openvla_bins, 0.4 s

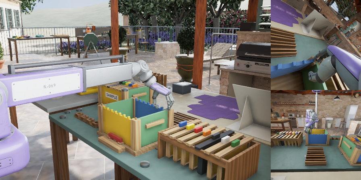R 140 84 1391, 3 97 25, 100 -1 -9, 45, tips 15 19 122, 22 79 123, 3 79 122, -13 77 120, -27 78 107. Base. Camera 1398, 0 -97 -25

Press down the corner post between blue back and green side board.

128 101 122 128 128 128 74 128 130 128 128 122 128 128 123 128 128 123 128 128 124 128 128 128 128
